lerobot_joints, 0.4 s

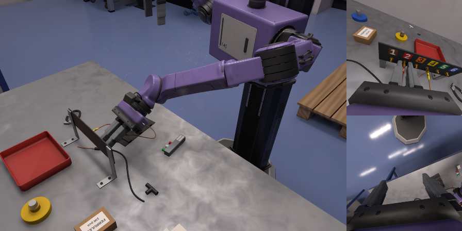R joints 154 42 61 107 97 118 -165, 392 -161 282, 0 0 -100, 0 100 0, 94. L joints 111 28 53 89 -123 -62 -53, 720 166 80, 86 14 -49, 24 -96 15, 15. Torso joints 666. Base. Camera 826 745 623, -38 -68 -63, -87 49 -1
{"right_j1.pos": 153.9, "right_j2.pos": 41.7, "right_j3.pos": 60.7, "right_j4.pos": 106.5, "right_j5.pos": 97.5, "right_j6.pos": 117.9, "right_j7.pos": -164.8, "right_grip.pos": 100, "left_j1.pos": 111.3, "left_j2.pos": 27.7, "left_j3.pos": 53.5, "left_j4.pos": 89.4, "left_j5.pos": -122.8, "left_j6.pos": -62.3, "left_j7.pos": -52.9, "left_grip.pos": 15, "t1.pos": 665.6, "forward.pos": 0.0, "left.pos": 0.0, "turn_left.pos": 0.0}

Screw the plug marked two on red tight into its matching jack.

{"right_j1.pos": 154.0, "right_j2.pos": 41.7, "right_j3.pos": 60.7, "right_j4.pos": 106.6, "right_j5.pos": 97.5, "right_j6.pos": 118.0, "right_j7.pos": -164.8, "right_grip.pos": 100, "left_j1.pos": 107.4, "left_j2.pos": 36.6, "left_j3.pos": 57.9, "left_j4.pos": 93.8, "left_j5.pos": -138.2, "left_j6.pos": -51.4, "left_j7.pos": -37.2, "left_grip.pos": 0, "t1.pos": 665.5, "forward.pos": 0.0, "left.pos": 0.0, "turn_left.pos": 0.0}
